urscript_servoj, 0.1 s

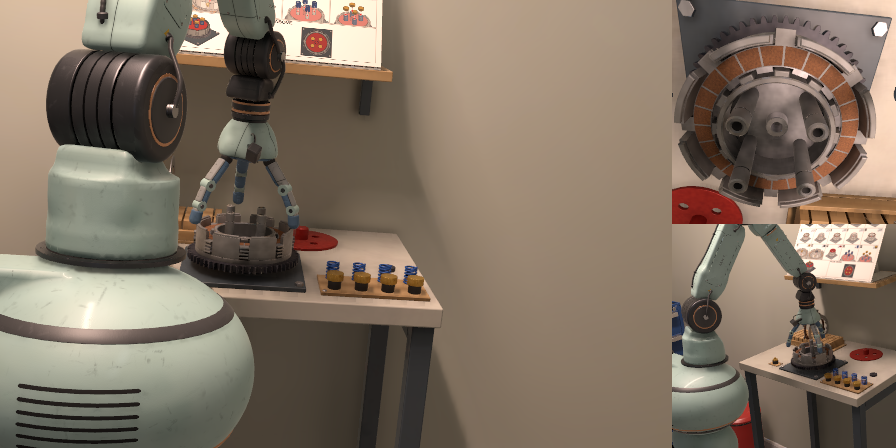R joints 22 20 124 6 30 -93, 368 -148 98, 3 1 -100, 42 91 2, 142, tips 0 -87 144, 75 43 144, -75 43 144. Torso joints 311. Base. Camera -1035 -135 431, 97 -11 -24, -9 -99 9
servoj([0.3907, 0.3443, 2.1729, 0.1128, 0.5193, -1.6276])
rq_move(0)
set_thumb([0.000, -0.087, 0.144])
set_index([0.075, 0.043, 0.144])
set_middle([-0.075, 0.043, 0.144])
set_torso([0.311])
set_base([0.000, 0.000, 0.0000])

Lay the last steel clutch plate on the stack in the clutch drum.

servoj([0.4304, 0.3296, 2.1242, 0.1848, 0.6208, -1.7031])
set_thumb([0.000, -0.089, 0.143])
set_index([0.077, 0.045, 0.142])
set_middle([-0.077, 0.044, 0.143])
